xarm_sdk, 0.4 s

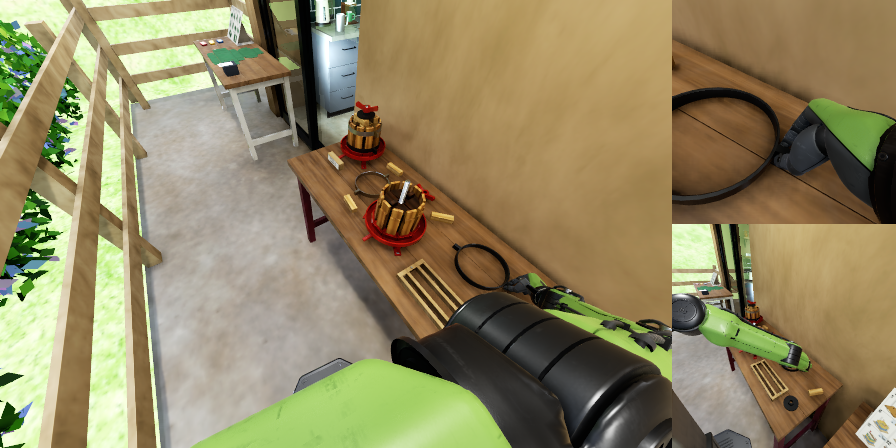R 161 -708 15, 30 8 -95, 27 -96 1, 0, tips 15 38 124, 16 59 125, 6 44 68, -10 40 60. Base. Head -23 53. Camera 119 -30 776, 56 -24 -80, -39 -92 0
arm.set_servo_cartesian([161.2, -708.5, 15.2, 179.5, -18.2, 16.1])
arm.set_gripper_position(0)
arm.move_thumb(15.3, 38.4, 124.0)
arm.move_index(16.2, 59.0, 125.4)
arm.move_middle(6.5, 43.5, 68.1)
arm.move_ring(-9.8, 40.2, 59.6)
base.move(0.0, 0.0, 0.0)
head.move(-22.9, 52.7)

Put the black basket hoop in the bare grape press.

arm.set_servo_cartesian([161.4, -708.3, 30.8, 179.4, -18.3, 16.2])
arm.move_thumb(18.2, 64.7, 111.6)
arm.move_index(20.6, 32.0, 112.4)
arm.move_middle(6.5, 43.5, 64.3)
arm.move_ring(-9.8, 41.1, 57.2)
base.move(0.1, 0.0, 0.0)
